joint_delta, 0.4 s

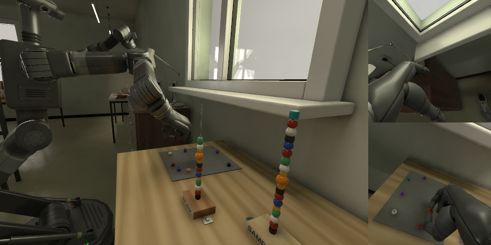R joints 102 16 108 103 -56 -89 -93, 356 -577 104, 14 28 -95, 90 -44 0, 3, tips 17 33 106, 18 58 108, 7 44 67, -10 41 60, -21 41 54. L joints 116 3 -80 82 73 -96 77, 496 -86 362, 0 0 -100, -100 0 0, 96, tips 15 12 123, 21 -106 124, 4 -106 125, -13 -107 122, -28 -104 102. Torso joints 244. Camera -2 -1010 315, 65 72 -25, 74 -67 2

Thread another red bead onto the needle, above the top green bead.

R571571390407420483606497t500501499i501497498m500500500r500499500l500500500 L502501501500501499499500 T499
